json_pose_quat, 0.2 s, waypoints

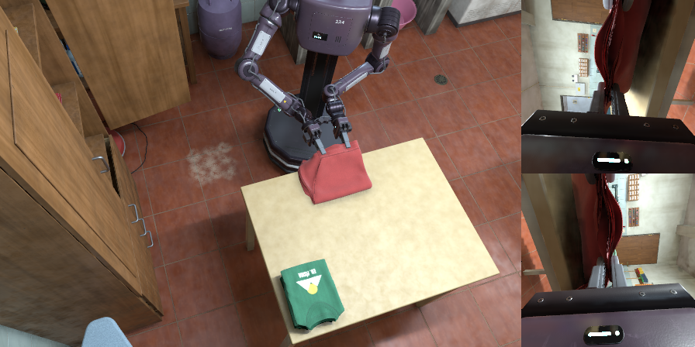R 534 79 855, 83 56 -4, 3 2 100, 9. L 478 181 856, 92 40 -4, -3 -1 -100, 10. Base. Camera 1540 -43 2505, -46 -7 -89, -20 98 3
{"right": {"position": [0.534, 0.079, 0.855], "rotation": [0.324, 0.339, 0.637, 0.612], "gripper": 0.009}, "left": {"position": [0.478, 0.181, 0.856], "rotation": [0.581, -0.602, 0.394, -0.380], "gripper": 0.010}, "base": [0.000, 0.000, 0.000]}

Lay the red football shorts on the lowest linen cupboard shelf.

{"right": {"position": [0.543, 0.084, 0.875], "rotation": [0.328, 0.340, 0.634, 0.612], "gripper": 0.005}, "left": {"position": [0.486, 0.186, 0.877], "rotation": [0.583, -0.602, 0.392, -0.379], "gripper": 0.006}}
